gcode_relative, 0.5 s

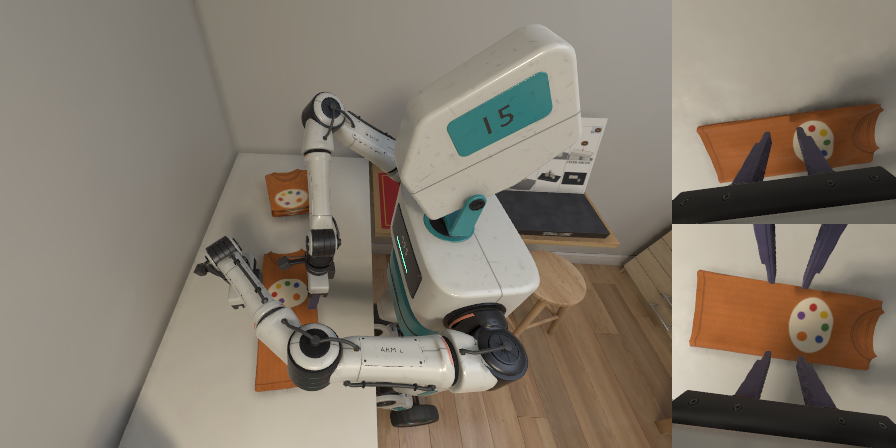R 364 -31 861, 14 0 -99, 2 -100 0, 47. L 507 -16 865, -14 0 -99, 1 -100 0, 47. Base. Camera 344 383 1675, -7 -64 -77, -100 9 1

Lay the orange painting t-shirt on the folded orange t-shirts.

T1 G91 G1 X1.2 Y6.5 Z-31.6 A-0.1 B0.1 C-0.6 S46.9
T2 G91 G1 X-3.3 Y-5.8 Z-31.9 A0.1 B0.1 C-0.7 S46.6
